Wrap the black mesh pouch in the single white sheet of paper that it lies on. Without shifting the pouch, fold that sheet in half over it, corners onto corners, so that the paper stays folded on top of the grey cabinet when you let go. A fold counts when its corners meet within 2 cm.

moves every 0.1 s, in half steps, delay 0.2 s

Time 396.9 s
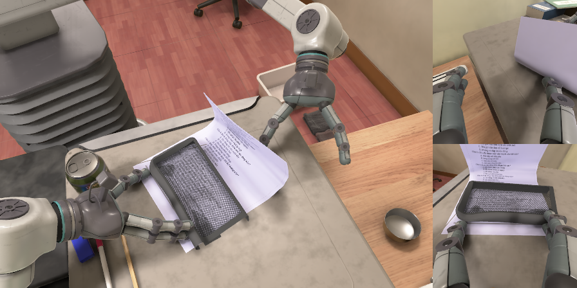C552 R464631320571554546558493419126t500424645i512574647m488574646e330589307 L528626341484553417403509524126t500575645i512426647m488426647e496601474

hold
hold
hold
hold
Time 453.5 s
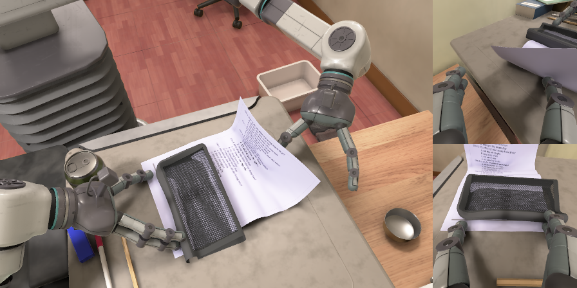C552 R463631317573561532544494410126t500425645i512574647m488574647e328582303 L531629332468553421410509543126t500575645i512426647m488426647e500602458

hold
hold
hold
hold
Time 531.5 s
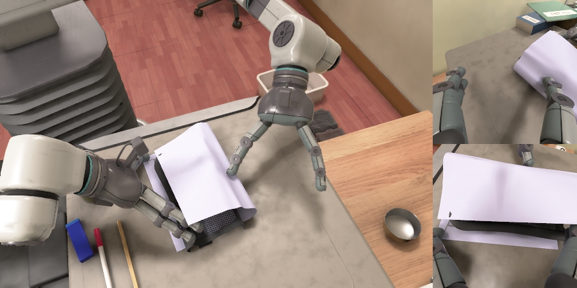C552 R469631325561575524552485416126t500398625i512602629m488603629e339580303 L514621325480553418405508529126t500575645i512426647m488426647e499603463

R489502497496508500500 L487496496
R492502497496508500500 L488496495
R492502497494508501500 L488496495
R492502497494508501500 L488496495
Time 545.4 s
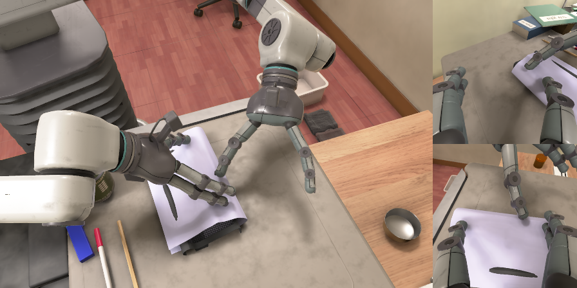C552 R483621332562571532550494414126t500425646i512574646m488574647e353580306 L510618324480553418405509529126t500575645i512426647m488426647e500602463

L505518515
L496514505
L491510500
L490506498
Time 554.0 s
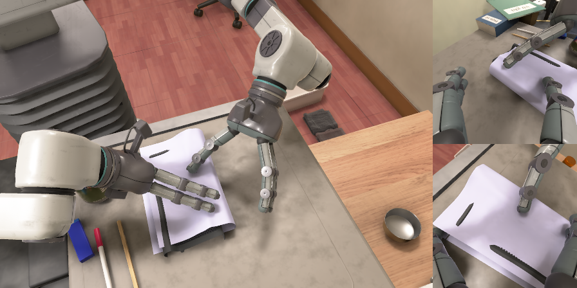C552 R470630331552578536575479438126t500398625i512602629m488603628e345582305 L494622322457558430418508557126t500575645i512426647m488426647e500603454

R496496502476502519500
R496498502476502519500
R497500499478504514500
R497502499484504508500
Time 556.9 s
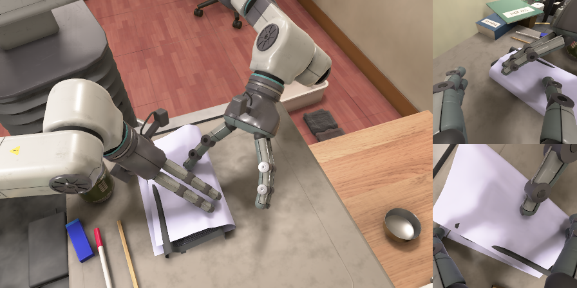C552 R469631331536592515577480439126t500398625i512602629m488603628e356570303 L493619322457558430418508557126t500575645i512426647m488426647e500603454

R496494502
R495486503495496496500
R490472507493494495500
R485462510492494497500t500499500
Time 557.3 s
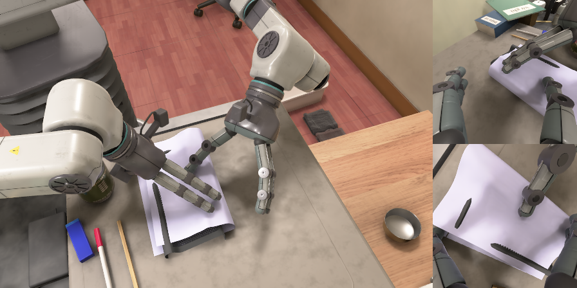C552 R469631331536592514577480439126t500398626i512602629m488603628e356570303 L493622322457558430418508557126t500575645i512426647m488426647e500604453

R476460515489498505500
R467466515486504512500t500499499
R462468517483510515500 L498498501
R463472515483510515500
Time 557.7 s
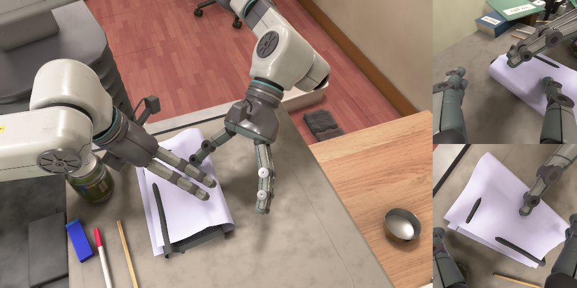C552 R466625332536593510578476443126t500398626i512602629m488603628e354566302 L493621322457558430418508557126t500575645i512426647m488426647e500604453

R474480511488506511500
hold
hold
hold
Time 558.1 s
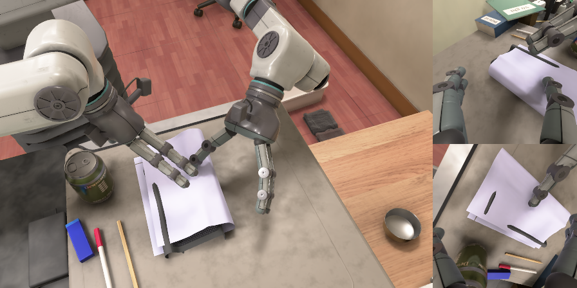C552 R459620335527596498577477441126t500398625i512602629m488603628e356559301 L493622322457558430418508557126t500575645i512426647m488426647e500604453

hold
hold
R499498503
hold
hold
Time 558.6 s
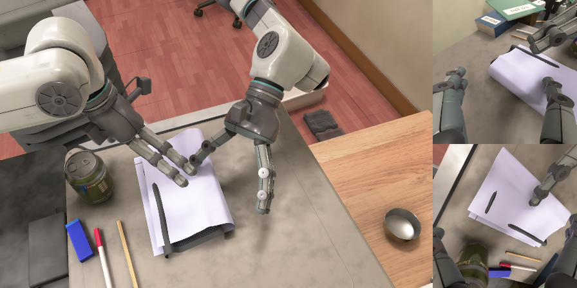C552 R459620335526596497577477441126t500398625i512602629m488603628e357559301 L493622322457558430418508557126t500575645i512426647m488426647e500604453

R496498502
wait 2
Rt500504503i500496503m500496503
Rt500512511i500487510m500487510
Rt500521517i500478515m500478515
Rt500523517i500476515m500476515
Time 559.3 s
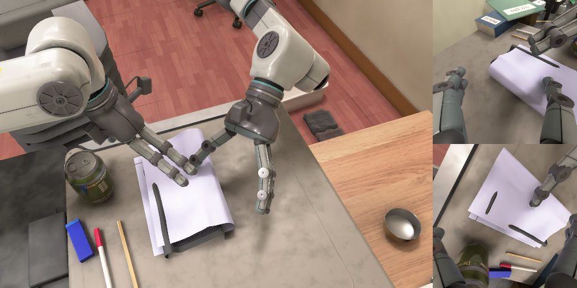C552 R459620335526596498577477441126t500399626i512602629m488602629e357559301 L493622322457558430418508557126t500575645i512426647m488426647e500604453

Ri500482510m500482510
Rt500509505
hold
hold
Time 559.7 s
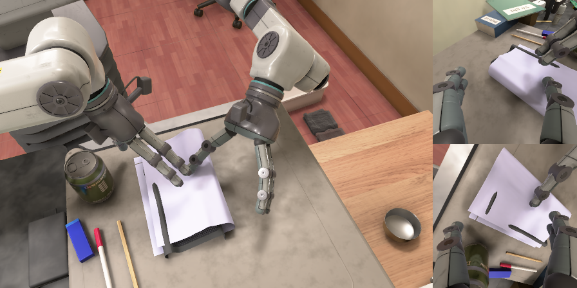C552 R459620335526596498577477441126t500421644i512578645m488578645e357559301 L493622322457558430418508557126t500575645i512426647m488426647e500604453

R502510499496500502500
R504524500495500503500
R506528499495502503500
R506524499498504501500
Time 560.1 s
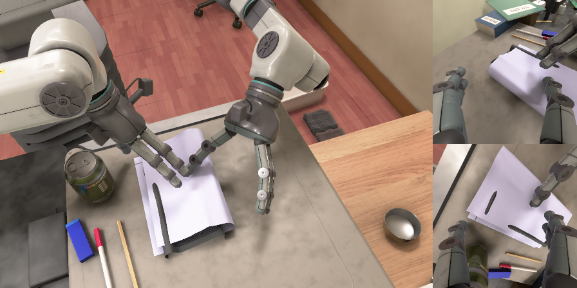C552 R460621335526596497578477441126t500425646i512574647m488574646e357559301 L493622322457558430418508557126t500575645i512426647m488426647e500604453

R504516500501504502500
R500512500
R498508501500502500500
R497508499
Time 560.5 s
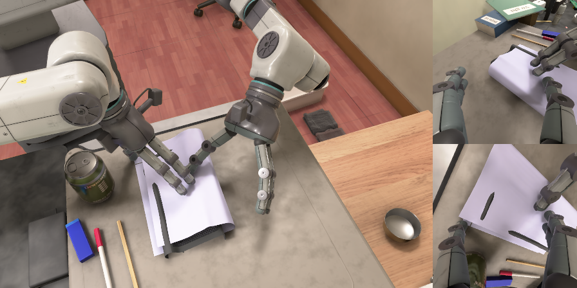C552 R461626335524597495577478440126t500425646i512574647m488574646e360561302 L493622322457558430418508557126t500575645i512426647m488426647e500604453

hold
hold
R496506500499502498500 L496498497
R495506498499504498500t500501500 L494496496
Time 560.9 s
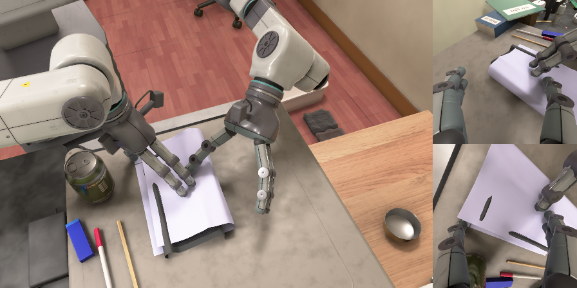C552 R461627334523597495576479439126t500424645i512574647m488574646e361561303 L493622322457558430418508557126t500575645i512426647m488426647e500604453

R493504499499506498500 L493496495
R493504499498506496500 L494496496
L496496497
L497496499
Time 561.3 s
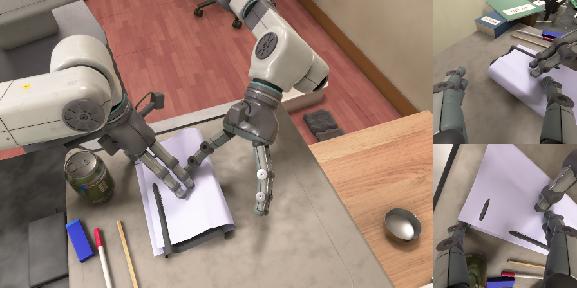C552 R461627334522597495575480437126t500425645i512574647m488574646e361562303 L493622321457558430418508557126t500575645i512426647m488426647e499604453

hold
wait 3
Rt500501501 L501490506500498500500
L506482517500496500500
L515474535
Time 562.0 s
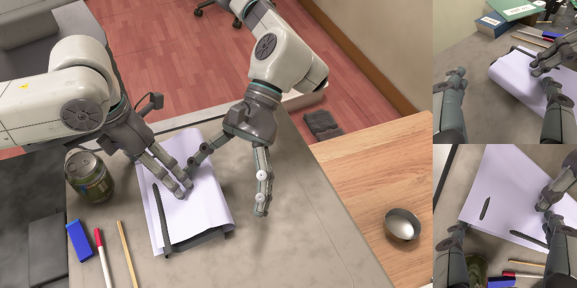C552 R461627334523597495574479436126t500425645i512574647m488574646e360562303 L492622321457558430418508557126t500575645i512426647m488426647e499604452

L523472553
L527480576
L528498589
L522518587
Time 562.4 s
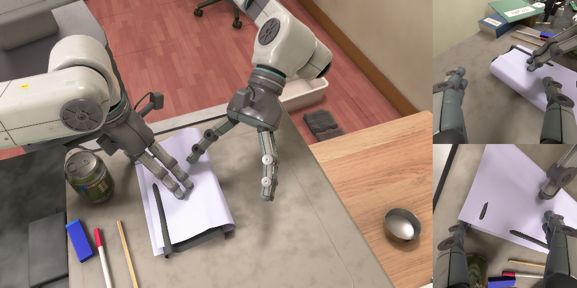C552 R461627334523597495574479436126t500425646i512574647m488574646e360562303 L496618327459558430417508555126t500575645i512426647m488426647e501601459

L515532573
L500534545
L490526516
L484516499
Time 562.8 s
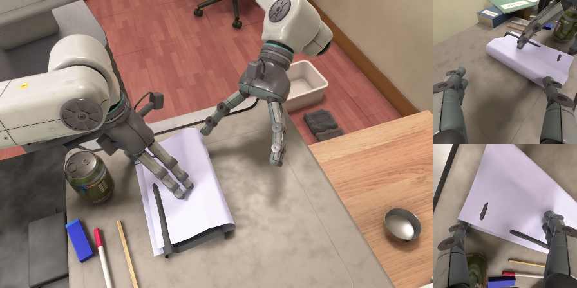C552 R461627334523597495574479436126t500425646i512574647m488574646e360562303 L501621344459558430417508555126t500575645i512426647m488426647e499597475

Rt500500499 L484510495
L487502497
R496504502496502497500
hold
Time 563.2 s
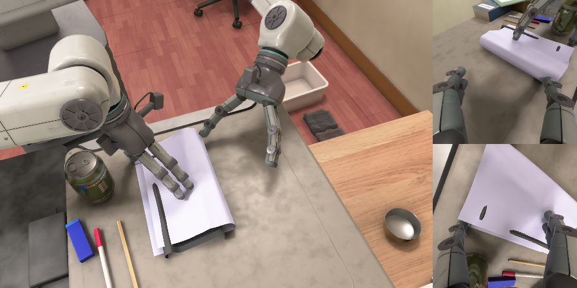C552 R461627334523597495574479436126t500425646i512574647m488574646e360562303 L499625346458558430417508556126t500575645i512426647m488426647e497598477

Rt500500501
hold
R498504501497500499500
R499504503491502505500
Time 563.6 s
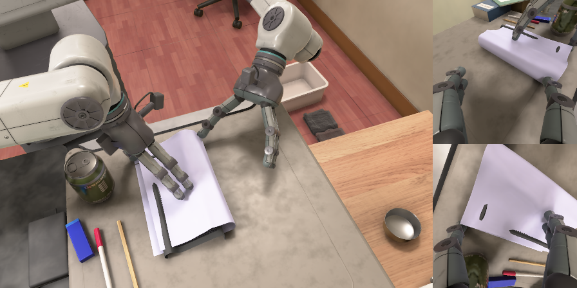C552 R461627334523597494574479436126t500425645i512574647m488574646e360561303 L498625345458558430417508556126t500575645i512426647m488426647e497598477

R497504504486504507500
R497502504488504506500t500501500 L493500499
L487502497
L484504495
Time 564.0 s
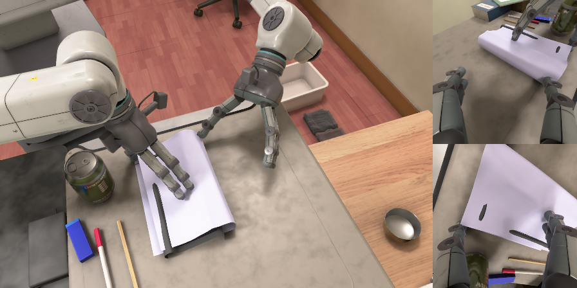C552 R461627334519598490574479436126t500425646i512574647m488574646e364560304 L498625345458558430417508556126t500575645i512426647m488426647e497598477

L484504495
L487504497
R497502499496500497500 L491502500
L496500500
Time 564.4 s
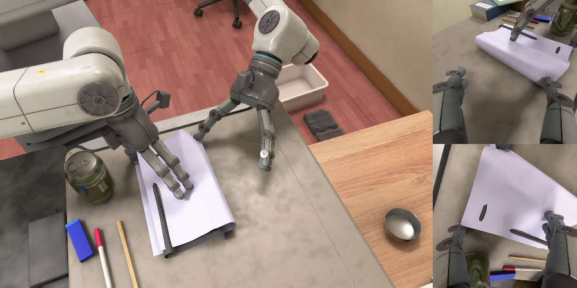C552 R461627334517598488574480436126t500425645i512574647m488574646e365559304 L496626345458558430417508556126t500575645i512426647m488426647e497599477

hold
hold
Rt500501501
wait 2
L496502500
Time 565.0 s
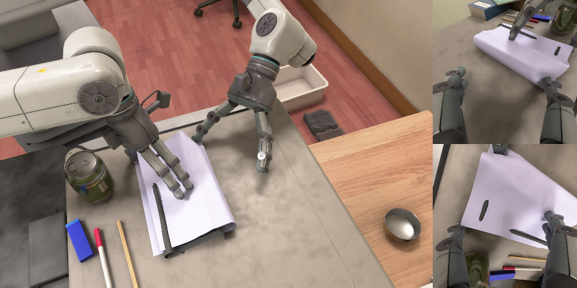C552 R461627334517598488574479436126t500424645i512574647m488574646e365559304 L495627344458558430417508556126t500575645i512426647m488426647e497599477

L493508499e490514494
L493514499e488516495
L495514498e493510495
L496508500
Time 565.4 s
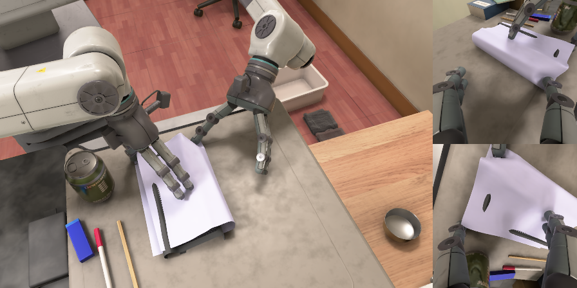C552 R461627334517598488574479436126t500425646i512574647m488574646e365559304 L495628344458558430417508556126t500575645i512426647m488426647e496600476

L498500501
Rt500502500 L505488502
L515476499
L529468487t500500501
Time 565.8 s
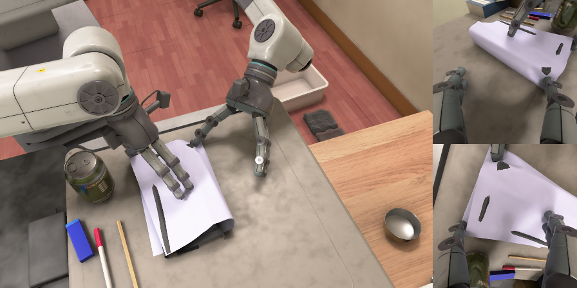C552 R461627334517598488574479436126t500425646i512574647m488574646e365559304 L494630344458557430417508556126t500575645i512426647m488426647e495601476

L542470472
Rt500502501 L538478456
L526490449
L506498463
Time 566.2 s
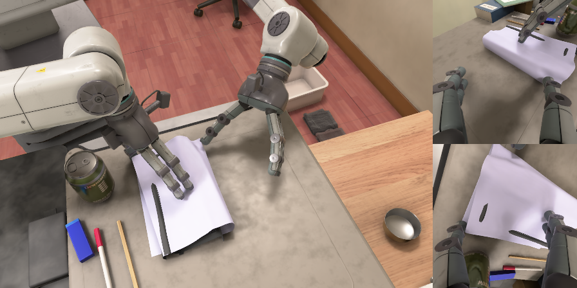C552 R461627334517598488574479436126t500425645i512574647m488574646e365559304 L501625340458558430417508556126t500576646i512426647m488426647e498600472

L491502482t500500499
L481504494
R496502502t500503502 L482504496
L485506497
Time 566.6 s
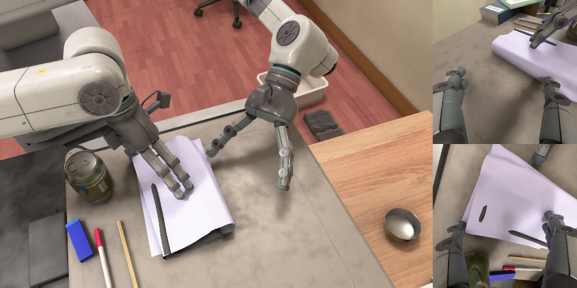C552 R461627334517598488574479436126t500424645i512574647m488574646e365559304 L502625333458558430417508556126t500575646i512426647m488426647e500601464

L487506496
L487506497
L490502498
L494500501
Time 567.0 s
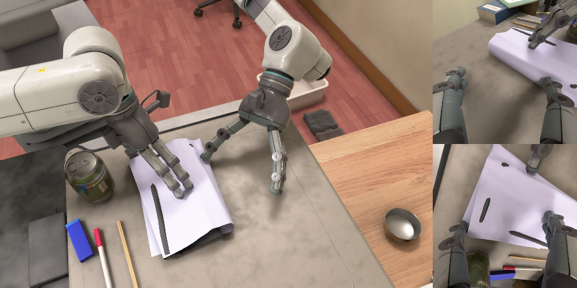C552 R461627334517598488574479436126t500425646i512574647m488574646e365559304 L500627333458558430417508556126t500575645i512426647m488426647e499602464

R497504499
L498498501
Rt500502500
Lt500500501
hold
Rt500502501
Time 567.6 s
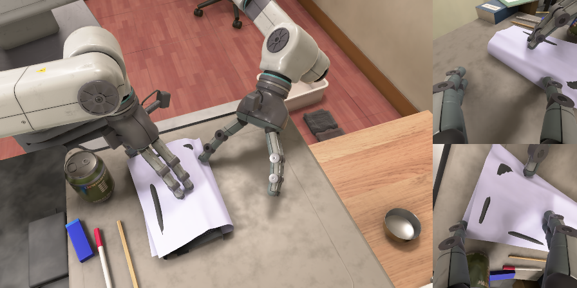C552 R461627334517598488574479436126t500425646i512574647m488574646e365559304 L499628332458558430417508556126t500575645i512426647m488426647e498602464

Rt500502501
hold
Lt500500499
hold
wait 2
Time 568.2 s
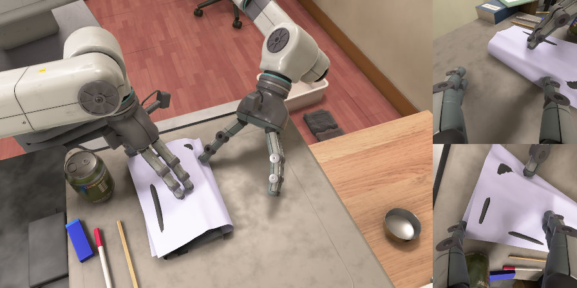C552 R461627334517598488574479436126t500425645i512574647m488574646e365559304 L499627332458558430417508556126t500575646i512426647m488426647e498602464

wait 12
Rt500503502
hold
hold
hold
Rt500502501
hold
Rt500502500
hold
hold
hold
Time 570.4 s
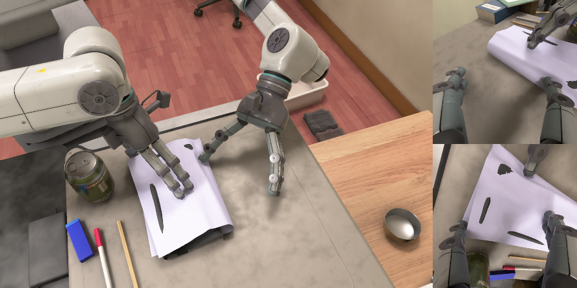C552 R461627334517598488574479436126t500425646i512574647m488574646e365559304 L499628332458558430417508556126t500575645i512426647m488426647e498602464

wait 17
Rt500502502
hold
hold
hold
Rt500502500
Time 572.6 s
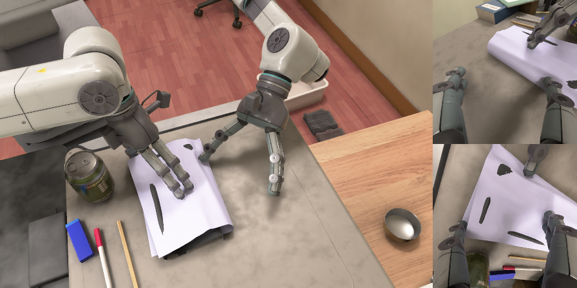C552 R461627334517598488574479436126t500425646i512574647m488574646e365559304 L499627332458558430417508556126t500575645i512426647m488426647e499602464

hold
hold
Rt500502500
hold
hold
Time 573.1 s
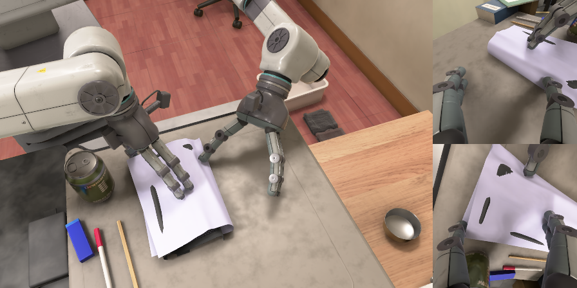C552 R461627334517598488574479436126t500425645i512574647m488574646e365559304 L499628332458558430417508556126t500575645i512426647m488426647e498602464

hold
hold
hold
hold
hold
hold
Rt500503502
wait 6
Rt500502501
hold
hold
hold
hold
Rt500502500
hold
hold
hold
hold
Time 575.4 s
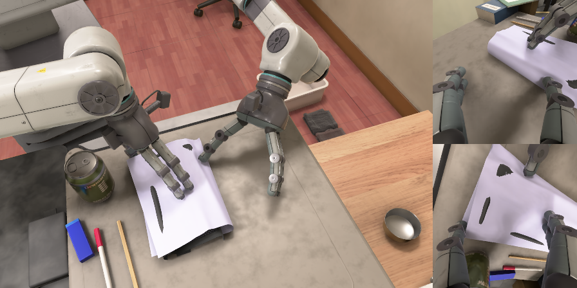C552 R461627334517598488574479436126t500425645i512574647m488574646e365559304 L499628332458558430417508556126t500575645i512426647m488426647e498602464

hold
hold
hold
hold
hold
Rt500503502
hold
hold
hold
hold
hold
hold
hold
hold
hold
Rt500502500
hold
hold
hold
hold
hold
hold
hold
Rt500503502
hold
Rt500504502
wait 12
Rt500503501
hold
hold
hold
hold
hold
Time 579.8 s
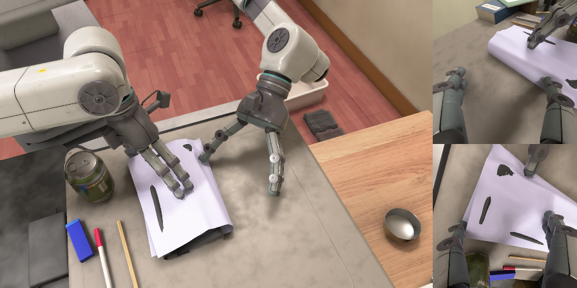C552 R461627334517598488574479436126t500425646i512574647m488574646e365559304 L499628332458558430417508556126t500575645i512426647m488426647e498602464

hold
hold
hold
Rt500504502
hold
hold
hold
hold
Rt500503501
hold
hold
hold
Rt500503501
hold
Rt500502501
hold
hold
hold
hold
hold
hold
hold
Rt500502500
hold
hold
Rt500502501
hold
hold
Rt500503502
hold
hold
Rt500503501
hold
hold
hold
hold
hold
hold
hold
hold
hold
hold
Rt500502501
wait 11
Rt500502500
hold
hold
Rt500502501
hold
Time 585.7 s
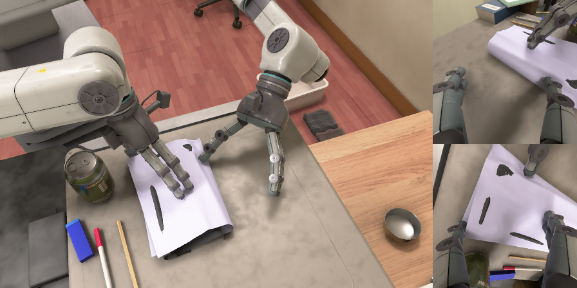C552 R461627334517598488574479436126t500425645i512574647m488574646e365559304 L499628332458558430417508556126t500575645i512426647m488426647e499602464

hold
Rt500503502
hold
Rt500504502
hold
hold
hold
Rt500503501
hold
hold
hold
hold
hold
Rt500502501
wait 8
Rt500502500
hold
hold
Rt500502501
hold
hold
hold
Rt500503501
Rt500503502
hold
Rt500504502
hold
hold
Rt500503501
